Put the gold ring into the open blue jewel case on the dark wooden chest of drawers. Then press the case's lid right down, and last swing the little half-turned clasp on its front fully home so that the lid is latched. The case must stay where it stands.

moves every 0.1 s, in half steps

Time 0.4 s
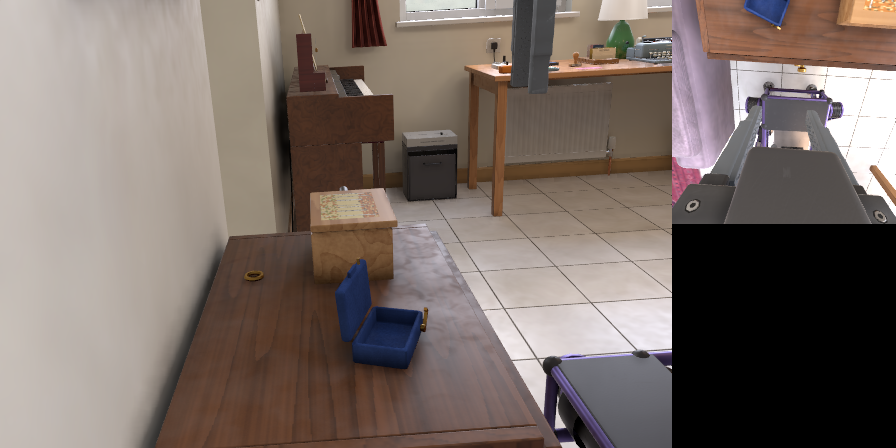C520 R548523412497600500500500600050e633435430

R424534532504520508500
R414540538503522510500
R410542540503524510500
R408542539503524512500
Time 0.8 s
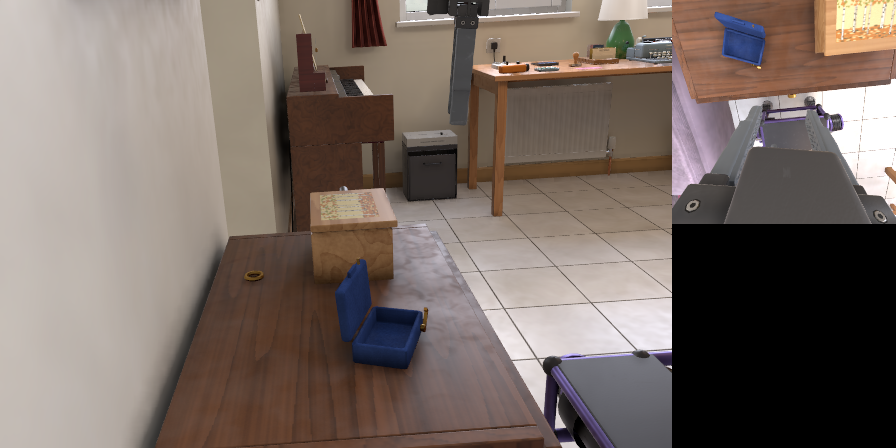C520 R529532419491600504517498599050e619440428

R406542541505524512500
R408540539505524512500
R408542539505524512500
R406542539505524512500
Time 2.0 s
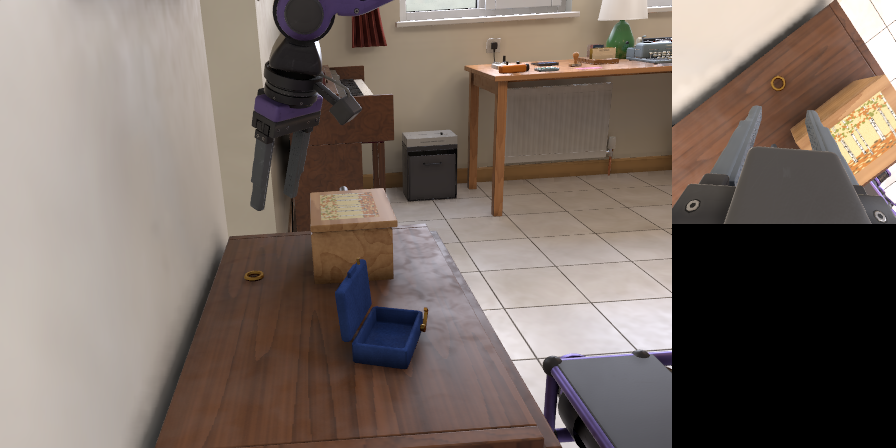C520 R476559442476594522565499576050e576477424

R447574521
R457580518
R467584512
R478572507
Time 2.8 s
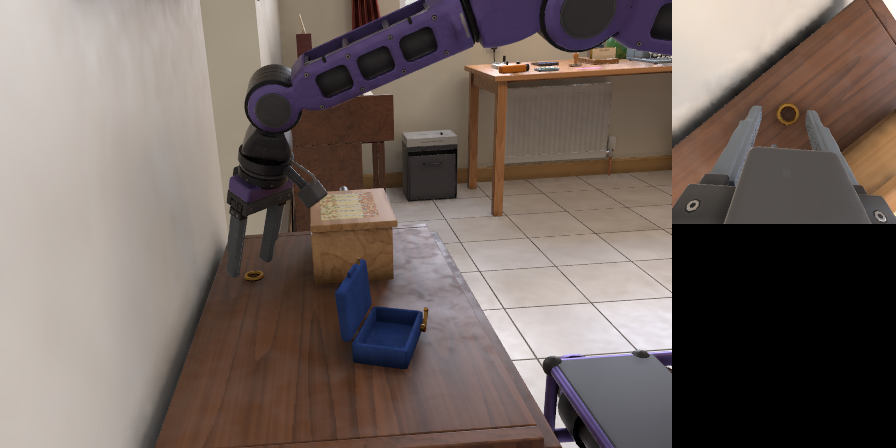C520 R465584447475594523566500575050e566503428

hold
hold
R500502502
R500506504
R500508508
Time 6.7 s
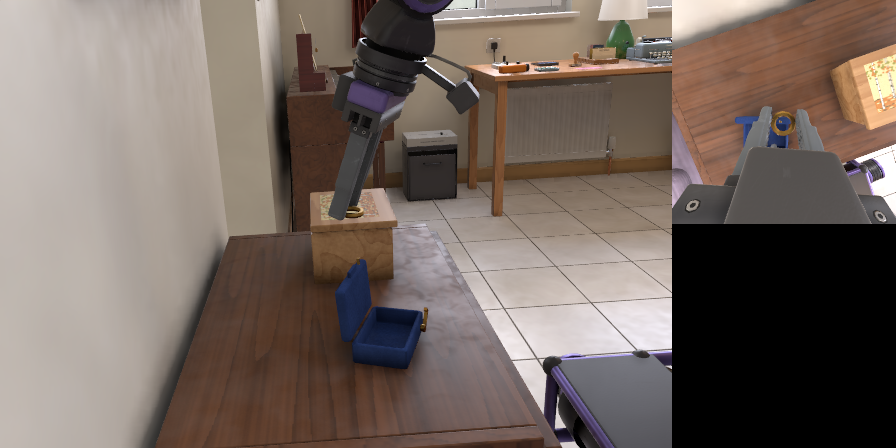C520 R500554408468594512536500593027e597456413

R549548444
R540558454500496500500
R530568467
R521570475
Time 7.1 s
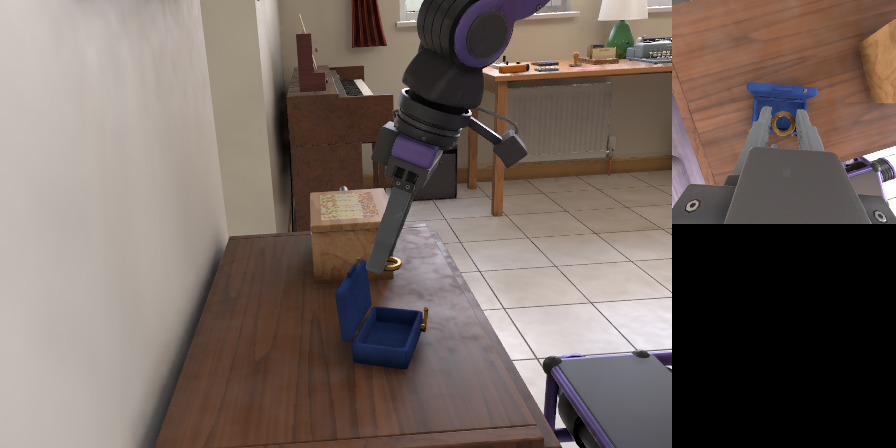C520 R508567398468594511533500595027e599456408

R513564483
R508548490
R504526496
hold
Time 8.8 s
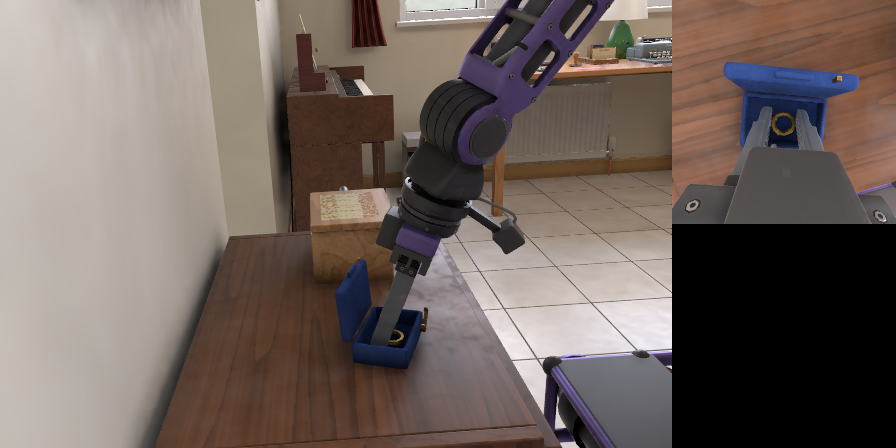C520 R508587398467594511531500595027e591466403

hold
hold
hold
R500496500
R500480500
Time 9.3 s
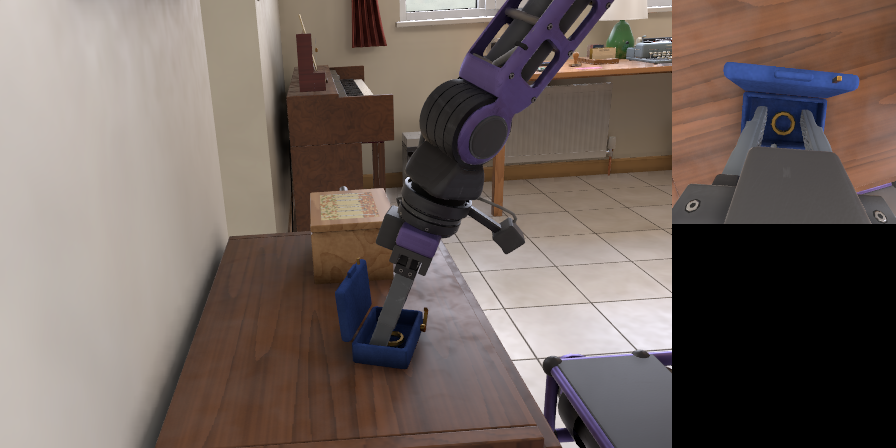C520 R508586398467594511531500595038e591466403

R500460500498500498500
R498444502498500496500
R496438502496500492500
R496446500495500482500
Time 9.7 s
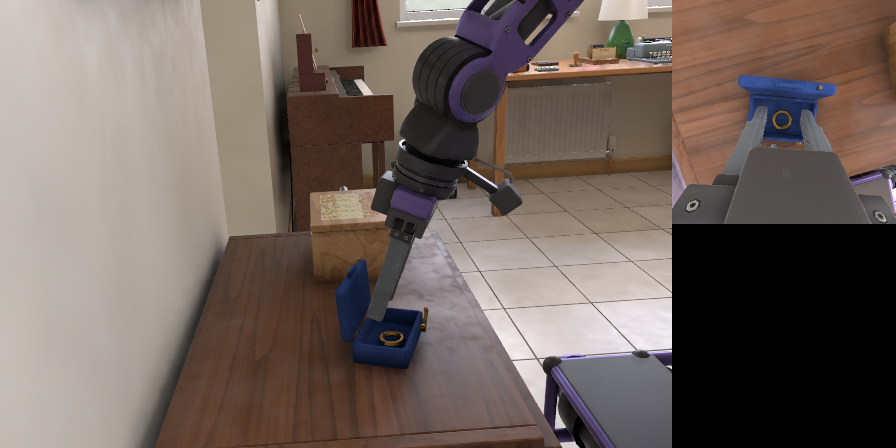C520 R508576398470595509531501595038e594461407

R496458502491500472500
R496464500490500467500
R496462500490500469500
R496470500491500474500
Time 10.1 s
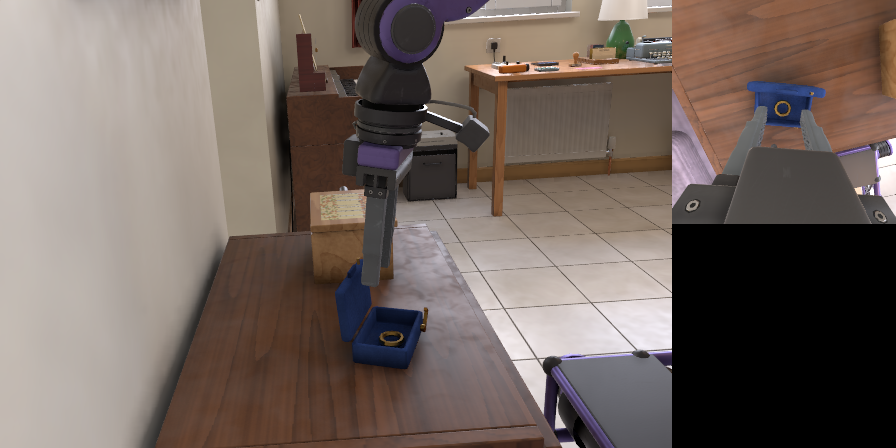C520 R507567398491600503531500595038e588464415

R496480502493500482500
R498488500497500490500
hold
hold
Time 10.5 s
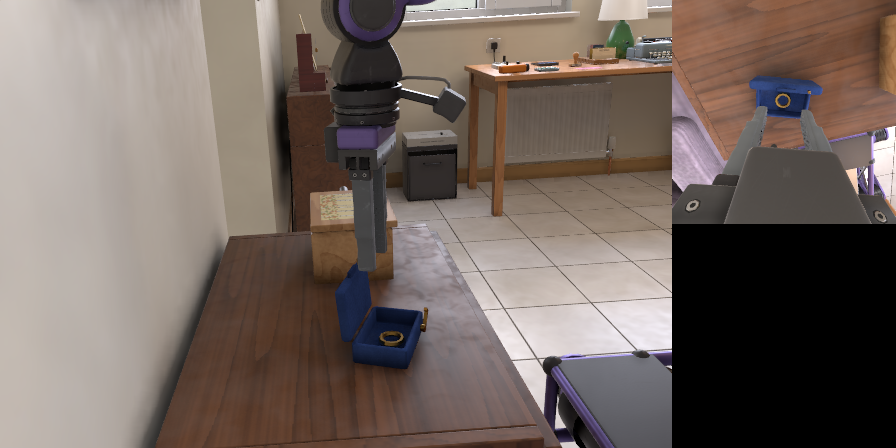C520 R506564399500600500531500595038e585467417

hold
R478500509
R457500516
R445504521500502500500
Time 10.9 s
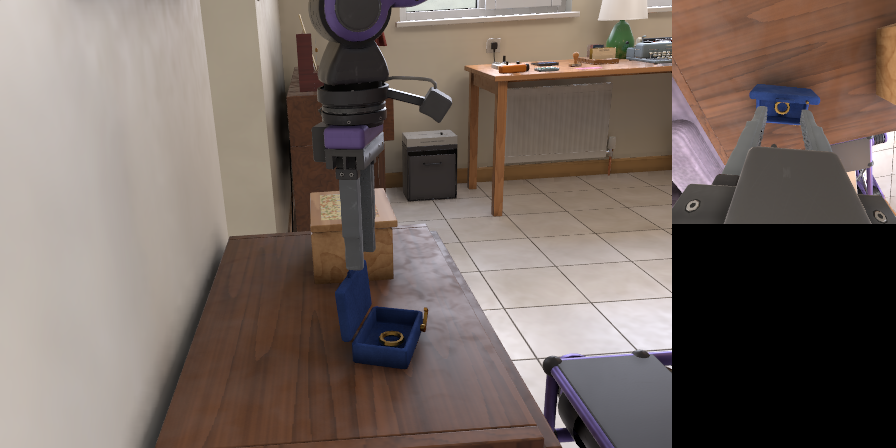C520 R502564400500600500531500595038e582470418

R447510517
R463526512
R488538503
R510530497
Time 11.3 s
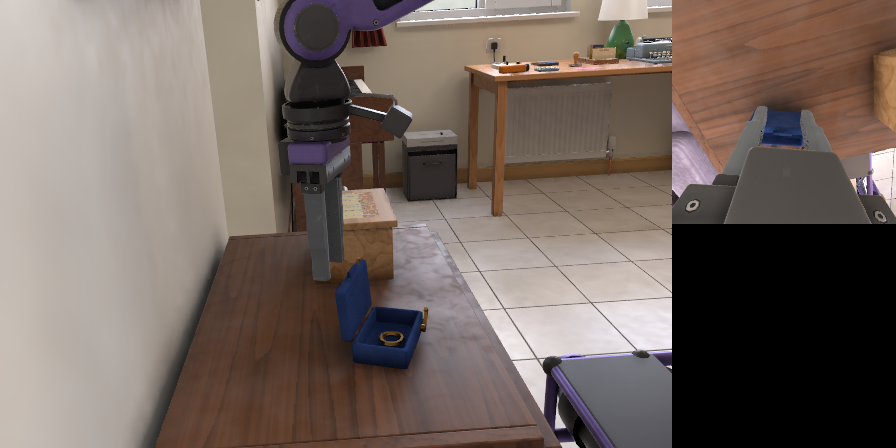C520 R494568403500600500532500595038e576479418

R526516491
R535504488
R537500488
R539504486
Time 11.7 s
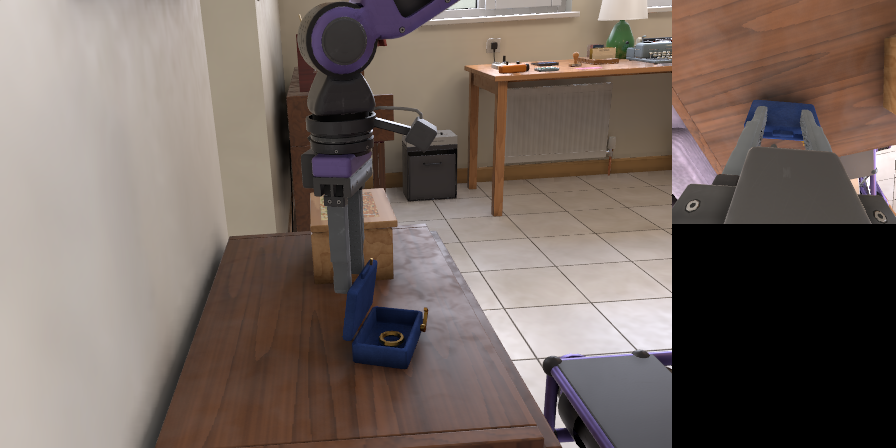C520 R501570400500600500532500595038e580473417

R537510488
R533514490
R526516491
R522518493
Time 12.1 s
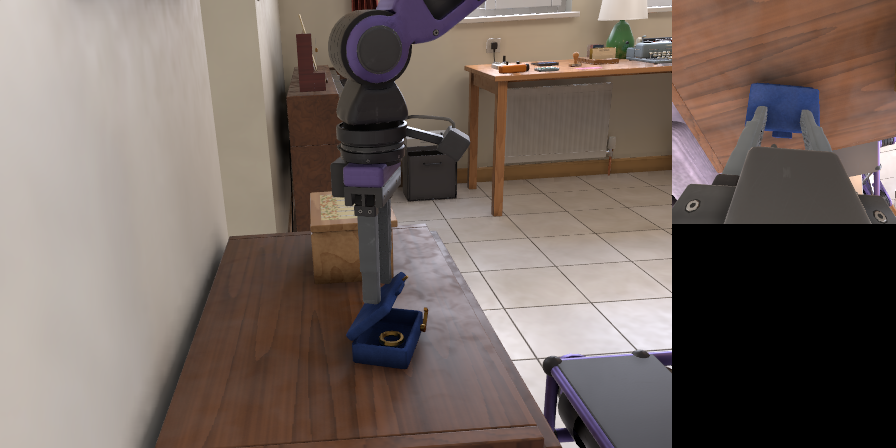C520 R507573398500600500532500595038e583469416

R518520495
R512518495
R508516496
R508516498
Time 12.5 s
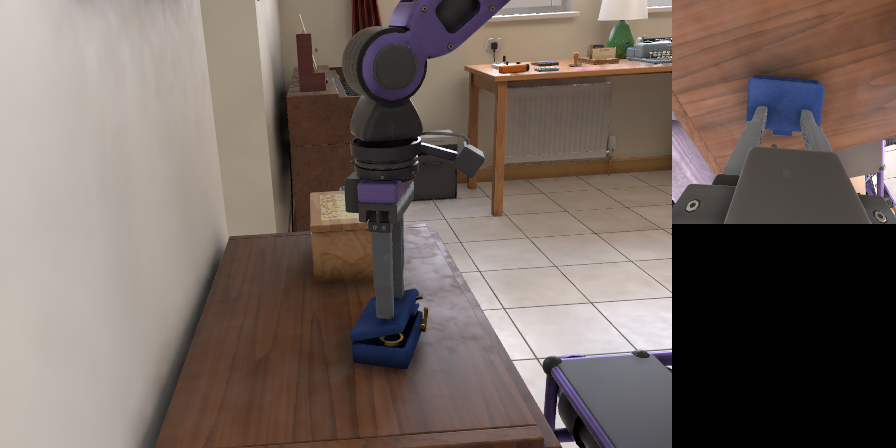C520 R510577397500600500532500595038e584469415

R506514498
R504510498
R502506498
R502504500
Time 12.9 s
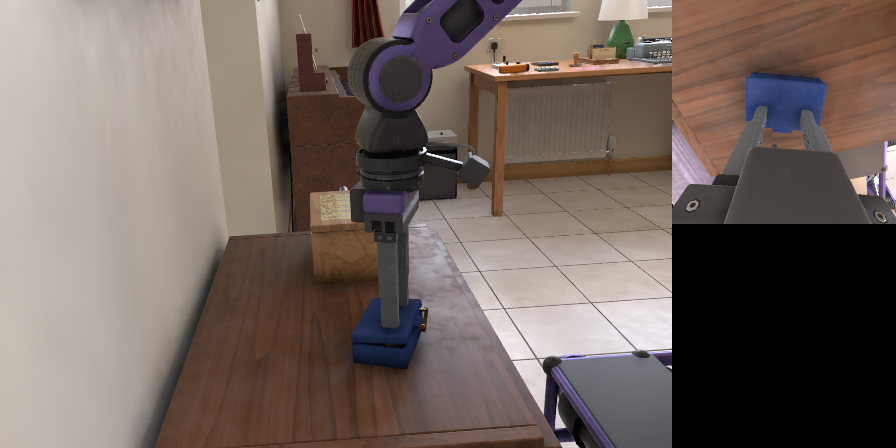C520 R512579397500600500532500595038e584469415

R500504500
R500504500
R500504500
hold
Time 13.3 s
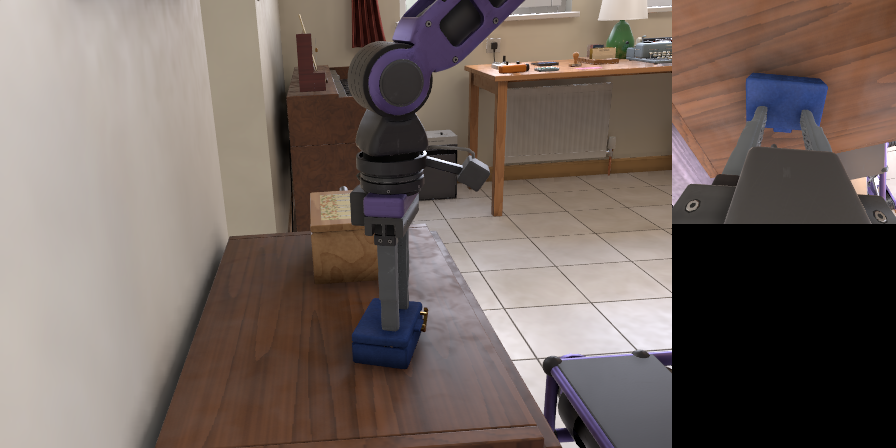C520 R512580397500600500532500595038e583470415

R500502500
hold
hold
R506486500500500500540
R514474501500500500540
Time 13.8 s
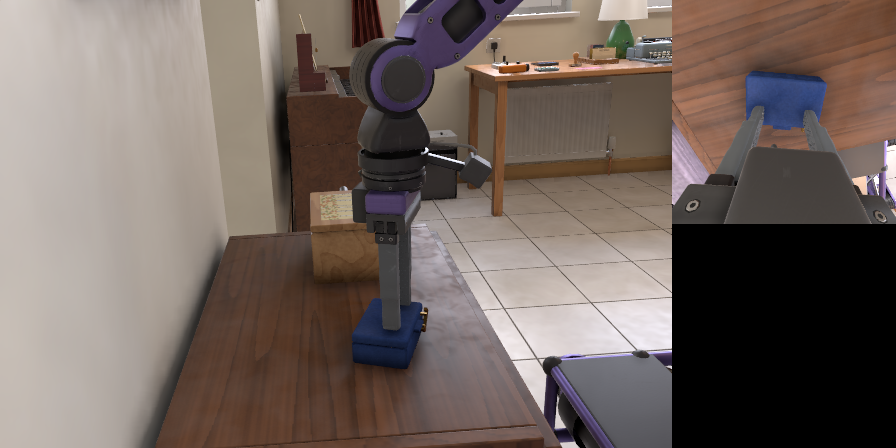C520 R513578397500600500532500595052e584469415

R528474503500496500535
R542488504500490500500
R544504504500490500500
R536520502500492500500
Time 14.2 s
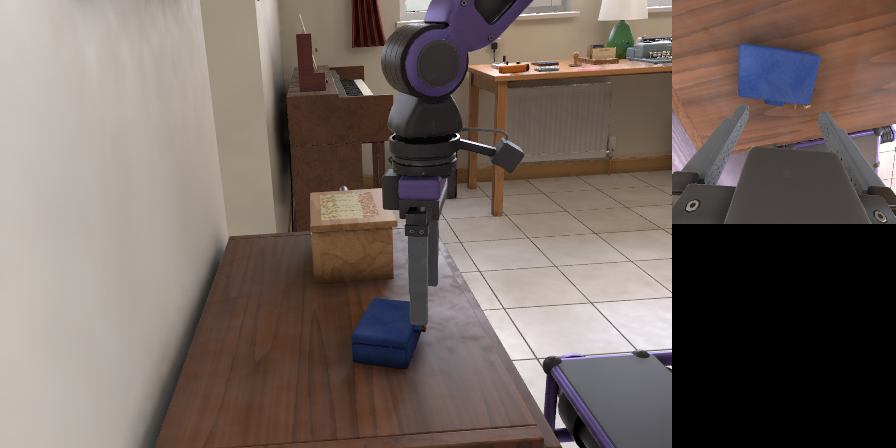C520 R521577398500600500526500597080e589462416

R520534501
R504542500
R498544500
R496538500
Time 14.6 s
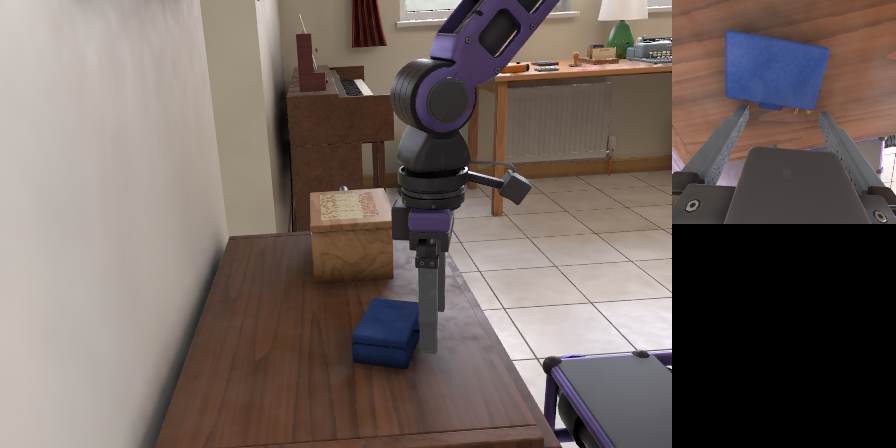C520 R522586398500600500525500597080e587465416

R498520500
hold
R500500502
hold
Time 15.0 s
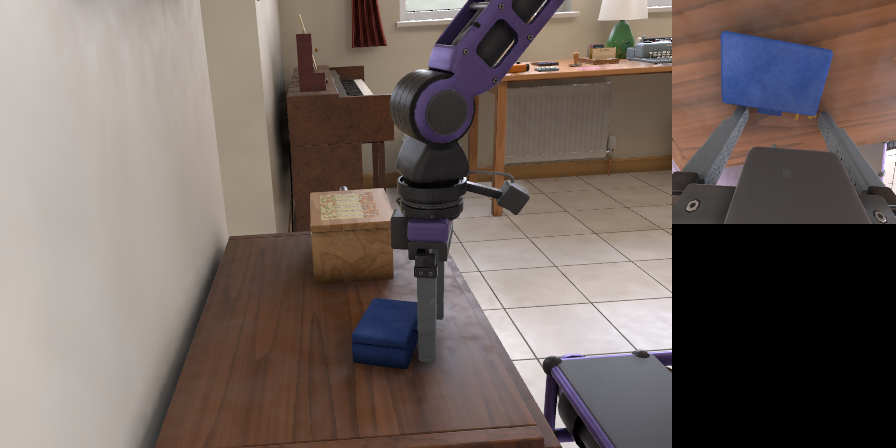C520 R522588398500600500525500597080e586467415

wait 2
R500500498
R498498496
R498498494
R498496492
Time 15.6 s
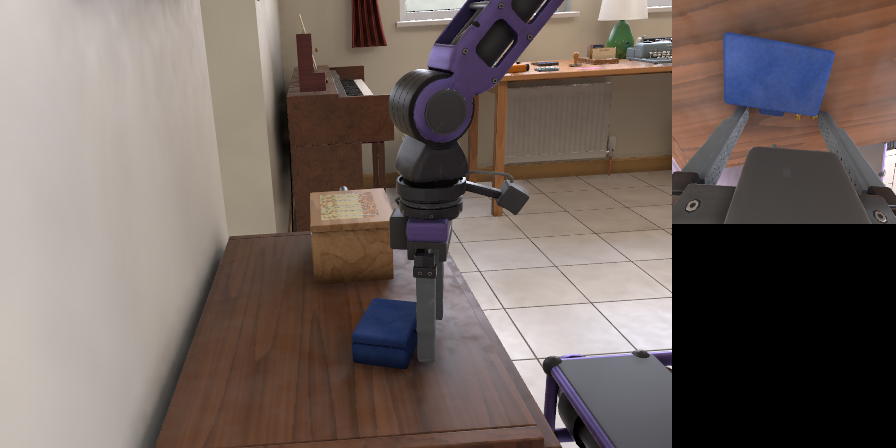C520 R521587397500600500525500597080e586467415

R496492492
R496490494
R496490494
R498490494
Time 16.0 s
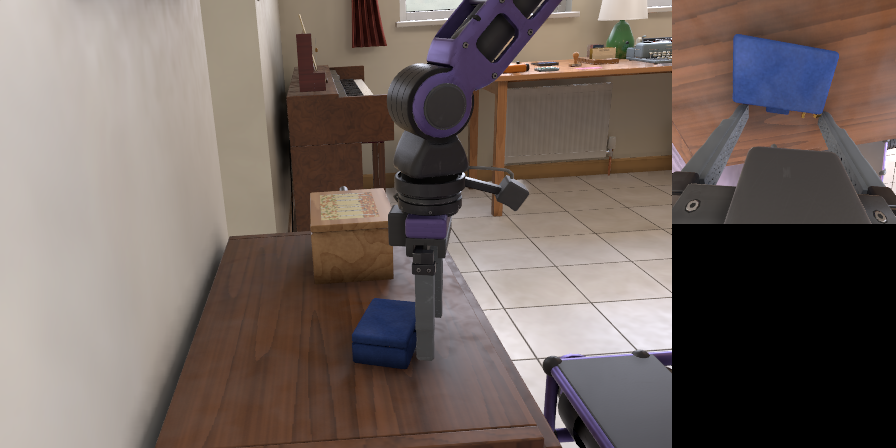C520 R521586396500600500525500597080e586466414

R498490494
R498490494
R498490494
R498492494
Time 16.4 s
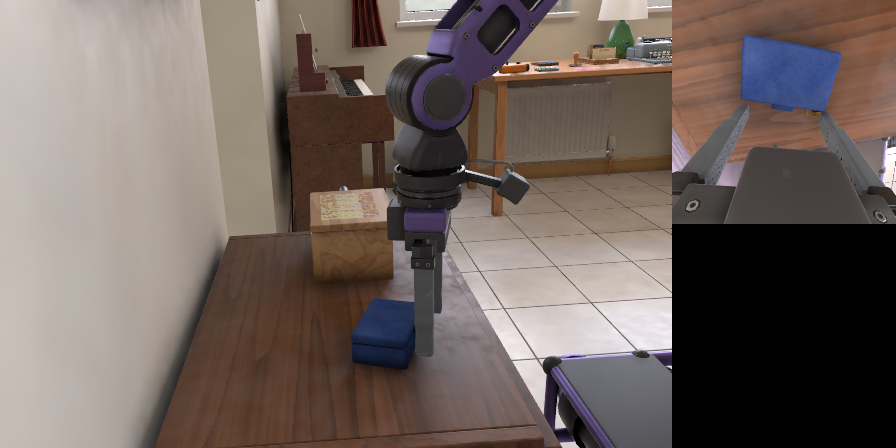C520 R521583395500600500525500597080e587466414

R496492494
R496494494
R496494494
R498496494
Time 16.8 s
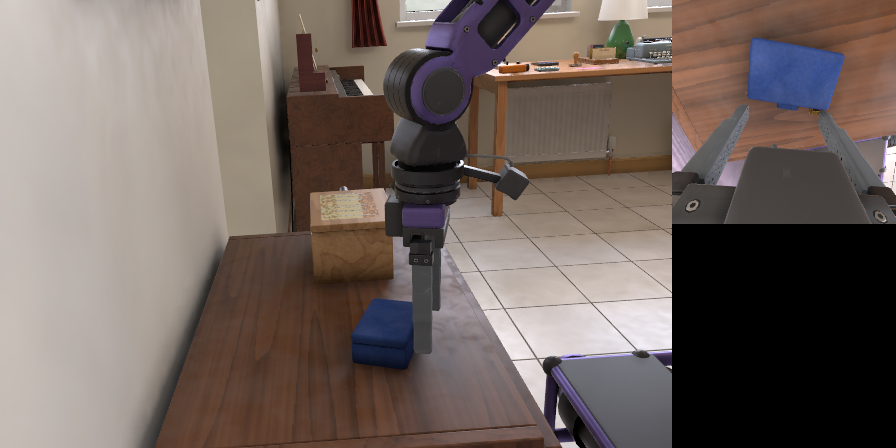C520 R520582393500600500525500597080e587466414

hold
R500500498
hold
hold
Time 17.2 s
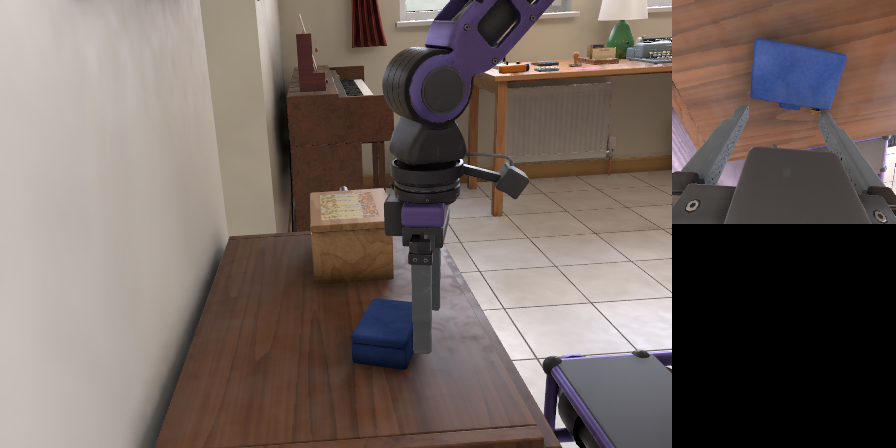C520 R520582393500600500525500597080e587466413

hold
R508494500
R518486501
R518470499
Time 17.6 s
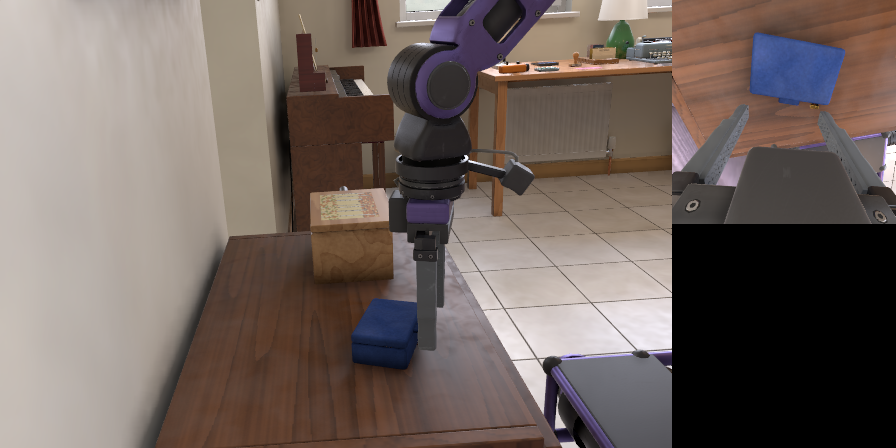C520 R522580393500600500525500597080e589464414

R516454497
R518438495
R522424493
R522422493500500498500
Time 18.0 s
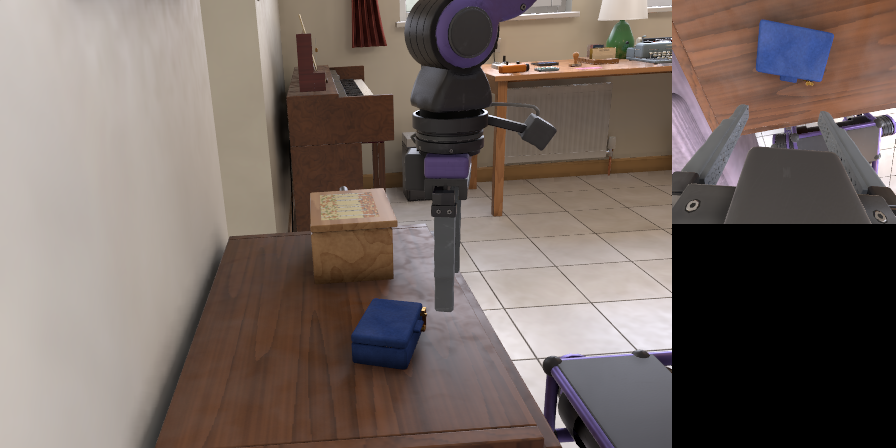C520 R526568392499600500525500597080e596456415

R520426493
R514444495
R512460497
R506480498
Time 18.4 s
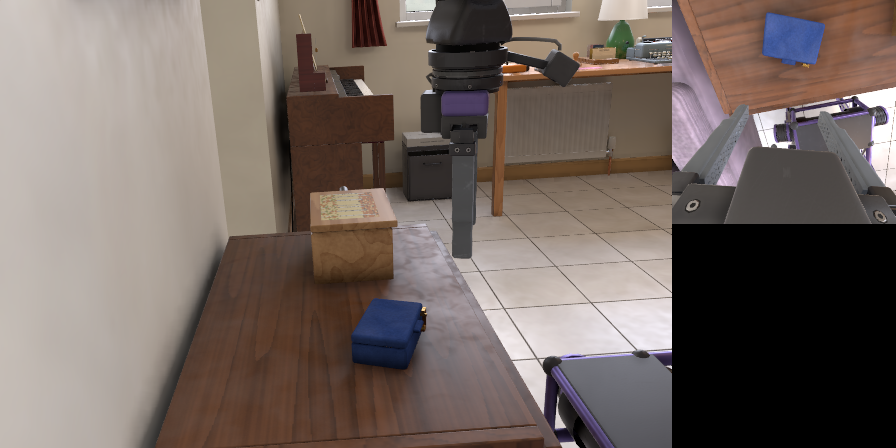C520 R529555391500600500525500597080e603451416

R502494498
hold
hold
hold
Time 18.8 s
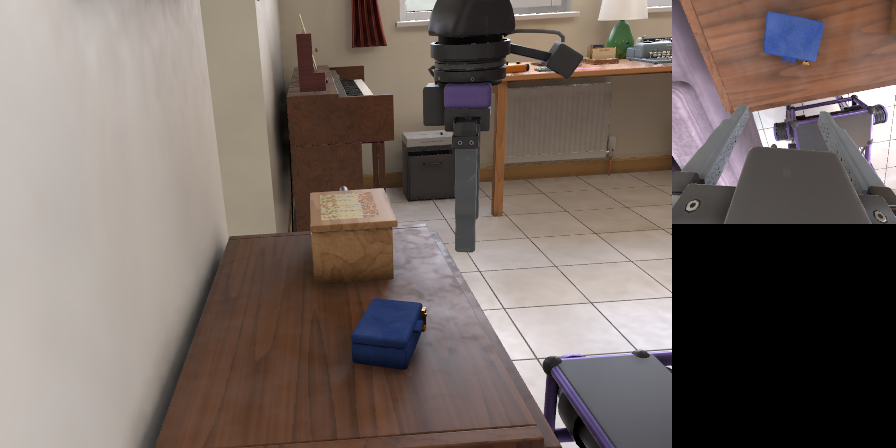C520 R530554391500600500525500597080e603451416

hold
hold
hold
hold
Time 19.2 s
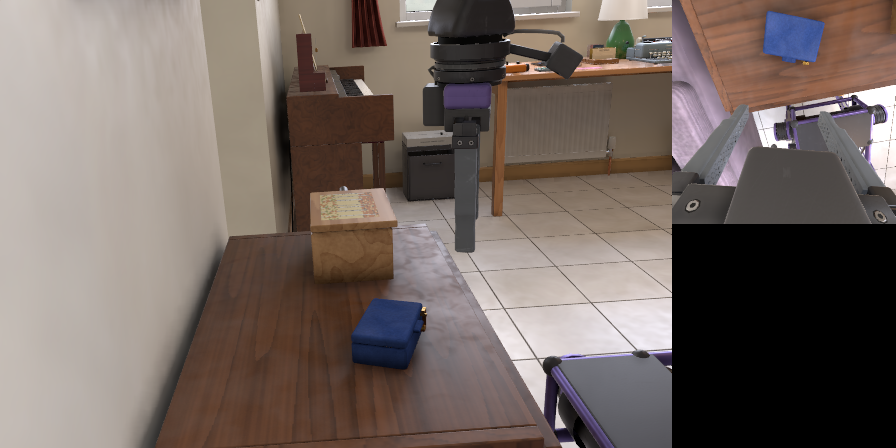C520 R530554391500600500525500597080e603451416

done
